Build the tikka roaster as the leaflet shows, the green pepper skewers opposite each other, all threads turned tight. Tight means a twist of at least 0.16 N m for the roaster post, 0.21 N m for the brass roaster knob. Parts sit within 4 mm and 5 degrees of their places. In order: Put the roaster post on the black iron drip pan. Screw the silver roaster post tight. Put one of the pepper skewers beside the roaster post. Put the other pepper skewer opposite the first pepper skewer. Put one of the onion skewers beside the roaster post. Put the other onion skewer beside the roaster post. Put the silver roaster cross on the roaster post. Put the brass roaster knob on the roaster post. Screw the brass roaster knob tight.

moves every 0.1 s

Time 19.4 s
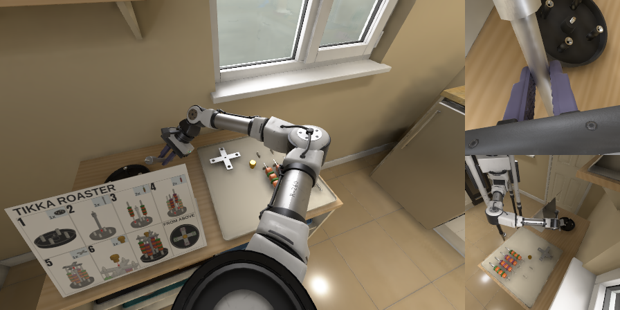C547 R434627362432568473434460564017e548573328 E508547

R449495481476524499500
R450496482476523498500e475492511
R454497483477520498500e475493510
R460498486479517499500e479502508
R471498490484513500500e484507506
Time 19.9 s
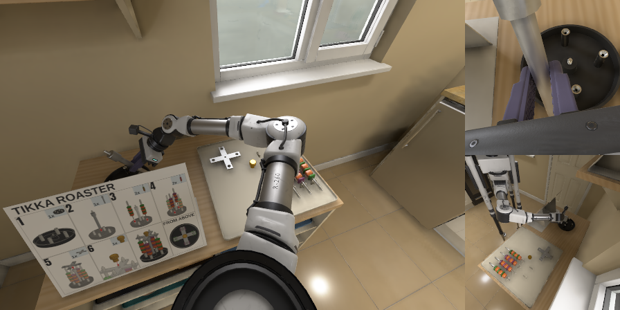C547 R411625354424559473462494592017e536570333 E508547

R482498494490508500500e492508503
R492499497495504500500
hold
R500500500
hold
R499500500500500501500
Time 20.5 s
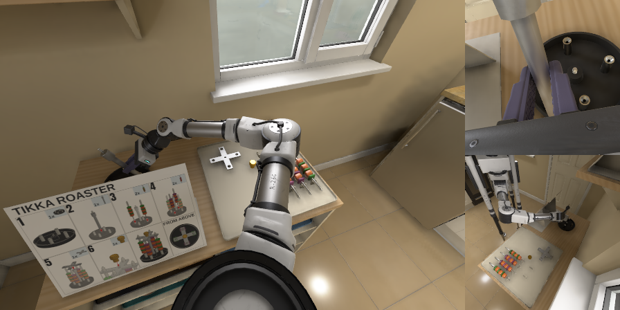C547 R407625353423558473467500595017e534572334 E508547

R491501503498500505500
R482502507496500510500
R475504509495500514500
R472504510495500516500e481560496
R474504510495500515500
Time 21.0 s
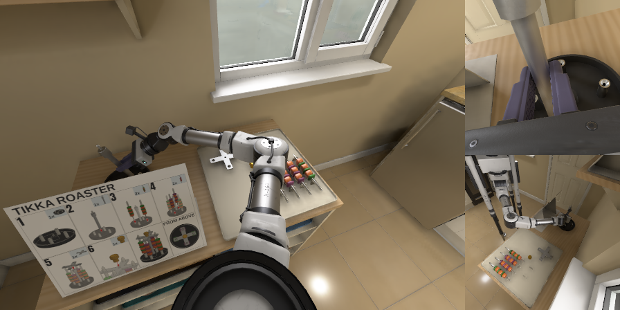C547 R400626356415544470467500594017e528591334 E508547

R479505508495500513500
R485506506497500509500
R491509503498501505500
R496509501499501503500
R499509500
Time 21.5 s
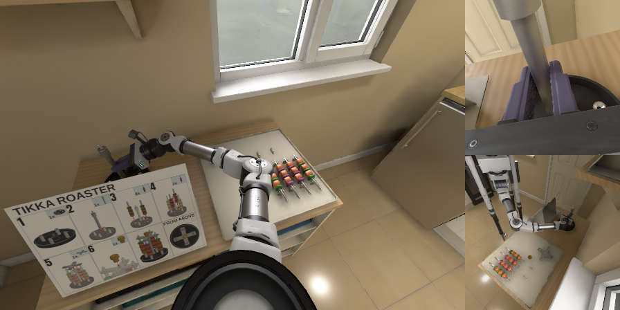C547 R391630359409527468467500594017e521606331 E508547

R500505501
hold
R500500500
hold
hold
R500502500
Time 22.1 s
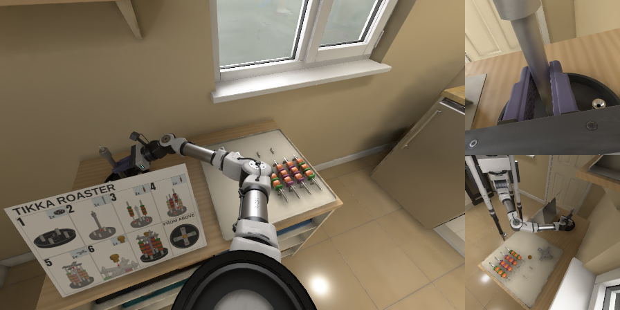C547 R391632359409527469467500595017e521607331 E508547

R501505500501499500500
R501507500
R500506501
R500506501
R500506500
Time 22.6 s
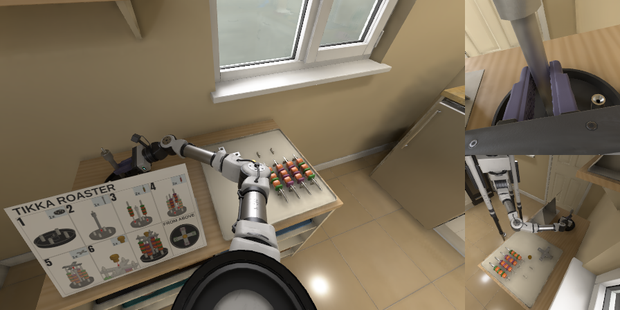C547 R391635359409527468466499594017e520609330 E508547

R500505500
hold
hold
R500502500500500499533
hold
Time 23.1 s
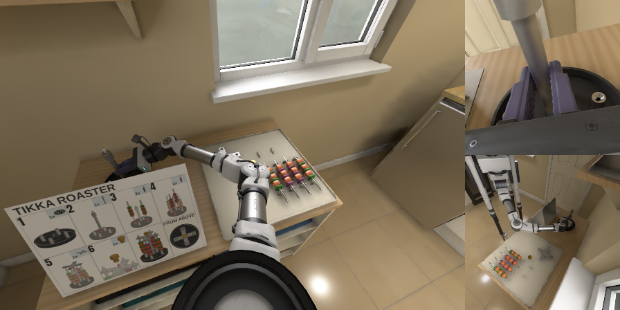C547 R391635359409527468466500594017e520609330 E508547

hold
hold
hold
hold
hold
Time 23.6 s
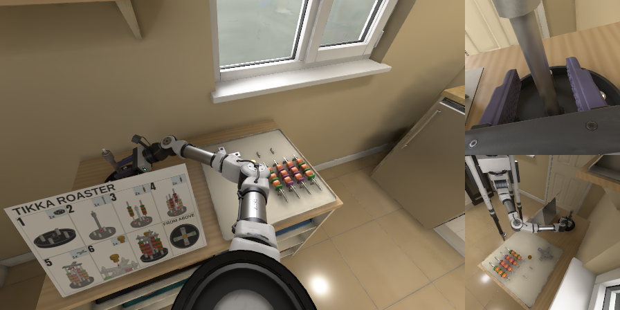C547 R391635359409527468467500594050e520609330 E508547

hold
R500491500502500494500
R502480501505500486500
R503470501508500479500e500425521
R504467501509501474500e492408518
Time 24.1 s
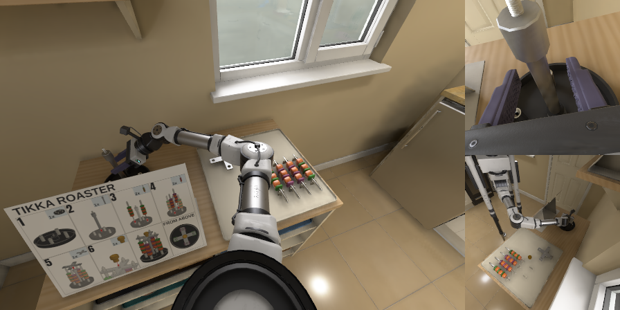C547 R392627359417548471467500594050e521593335 E508547

R504465501510501472500
R504466501510500472500
R504469501510500472500
R503471502510499472500
R503472502511497473500e457453488
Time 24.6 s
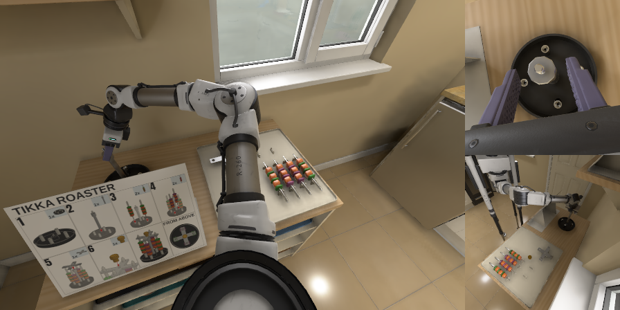C547 R394610361452586483467500594050e507551336 E508547

R502475501513491475500e458471489
R502483500516476483500
R500490500517460491500
R500496500516452496500e485504499
R500498500514450499497e489505500
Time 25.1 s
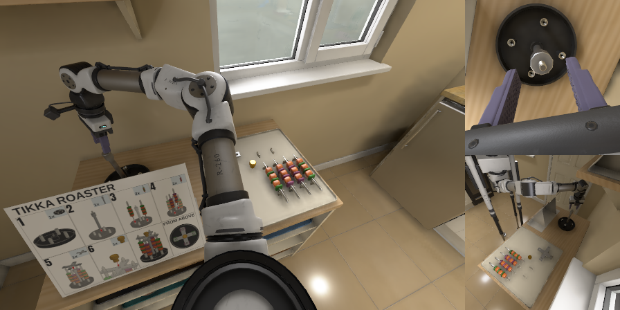C547 R395604361478597492420487559050e492544332 E508547

R500499500513449500497
R499500500512448501500e494509502
R499501500511448501500
R500501500511449501500e495507502
R500501500510449501500
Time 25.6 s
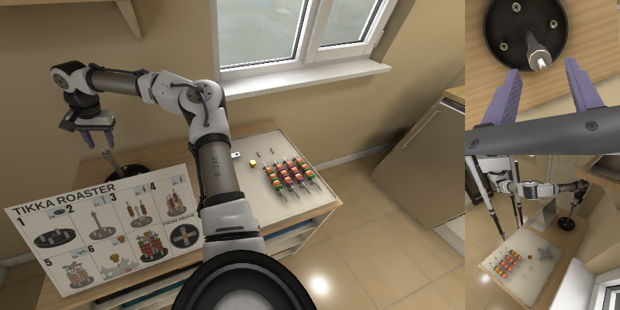C547 R395603361483598494407482469047e489549333 E508547

R500500499509448501500e495506501
R500500499508448501500
R499500499508448501500e493504500
R499501500508448500500
R500500500507448500500
